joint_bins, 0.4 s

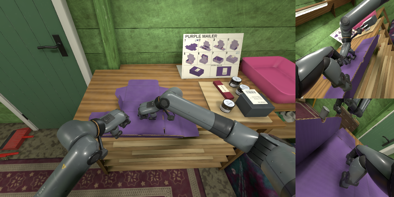R joints 42 36 -52 96 77 -53 -40, 550 17 4, 10 12 -99, 4 99 12, 7, tips 14 20 106, 25 42 64, 6 44 75, -13 40 67. L joints -12 31 -25 143 22 -58 4, 443 95 98, 29 -22 -93, -74 56 -36, 12, tips 18 -15 108, 25 -42 64, 6 -44 75, -13 -40 67. Torso joints 623. Base. Head 0 45. Camera 127 1 581, 71 0 -70, 0 -100 0

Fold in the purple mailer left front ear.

128 127 128 128 127 128 129 30 128 128 128 128 128 128 128 128 128 128 128 128 117 45 157 129 149 74 40 29 128 128 128 128 128 128 128 128 128 128 128 128 128 128 128 128 128 128
